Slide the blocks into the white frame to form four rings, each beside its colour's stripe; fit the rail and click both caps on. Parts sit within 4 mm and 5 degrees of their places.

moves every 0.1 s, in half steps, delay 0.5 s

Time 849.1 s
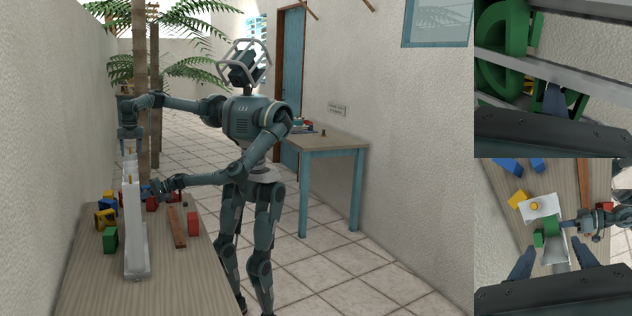C516 R384613671499600501596501529064e396560745 L384672668408531474470405492000e501631657

R553544505501430498500 L510518499
R550546503501432498500 L526502507
R548550502501432498500 L546490506
R543552503498430499500 L560484498
R540554504498430499500 L576482482500498500500
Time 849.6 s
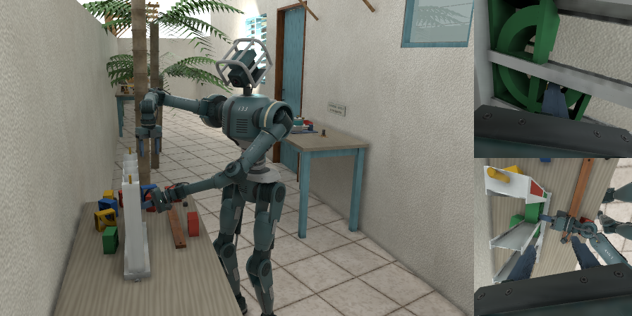C516 R404617673498600500566501575064e396560748 L384681669408531474470405492000e500632663

R540554504501432498500 L593482462500496500500
R540556504501432498500 L605482446500496500500e594500422
R538556503500432500500 L609480437500494500500e597490426
R537556502500430500500 L606480434501492498500e599486437
R536558504500430500500 L606482434501490498500e600482447
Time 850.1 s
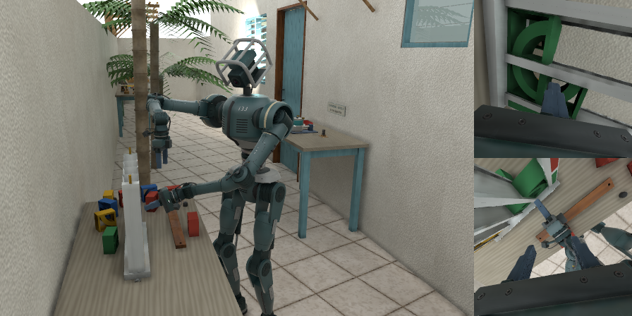C516 R417631674499600499506501600064e395567746 L398679668409531474470405492000e513637652

R536558504498432499500 L607482433500490500500e600474454
R534558503499432497500 L607482433500492500500e601466460
R533558504500430500500 L607482433500492500500e602460466
R533558504500430500500 L606482434500492500500
R534558503500432500500 L604482433500490500500
